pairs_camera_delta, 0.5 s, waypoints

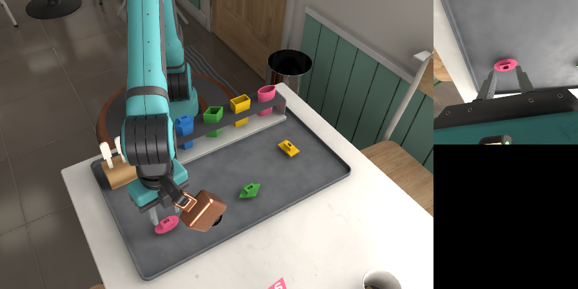R -112 145 833, 2 68 73, 80 -45 40, 41. Camera 770, -2 -68 -73

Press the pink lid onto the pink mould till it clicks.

position x=+0 y=+18 z=+19
